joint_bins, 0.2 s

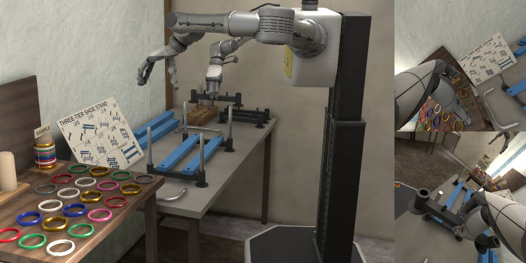R joints 20 88 -41 136 92 -42 -31, 420 -304 237, 0 1 -100, 25 97 0, 17, tips 16 33 134, 26 66 136, 7 66 135, -12 47 60. L joints 72 90 -67 109 -97 50 -151, 595 320 434, 7 -2 -100, -97 25 -7, 104, tips 9 10 133, 25 -112 135, 6 -113 135, -11 -113 131. Torso joints 743. Base. Camera 355 2009 809, 6 -95 -31, -100 -7 0

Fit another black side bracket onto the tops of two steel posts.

145 116 129 133 118 114 154 4 128 127 128 128 128 128 128 128 128 128 128 128 128 128 128 128 128 128 128 255 128 128 128 128 128 128 128 128 128 128 128 128 128 128 128 128
